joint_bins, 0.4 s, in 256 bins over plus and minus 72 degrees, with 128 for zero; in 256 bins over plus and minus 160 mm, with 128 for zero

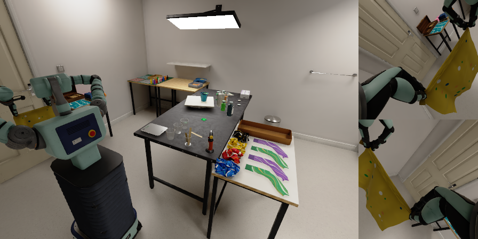R joints 120 65 -80 110 112 -88 89, 510 -99 1132, 0 0 -100, 98 21 0, 0, tips 13 29 105, 18 40 105, 4 41 105. L joints 149 63 -118 111 116 -61 79, 509 105 1131, 0 0 -100, -98 20 0, 0, tips 12 -32 105, 18 -41 105, 4 -39 106. Torso joints 209. Base. Camera -979 448 1615, 45 -77 -45, -87 -50 0

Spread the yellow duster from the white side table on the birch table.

128 128 128 128 128 128 128 1 128 128 128 128 128 128 128 128 128 128 128 128 128 128 128 128 0 128 128 128 128 128 128 128 128 128 128 170 128 128
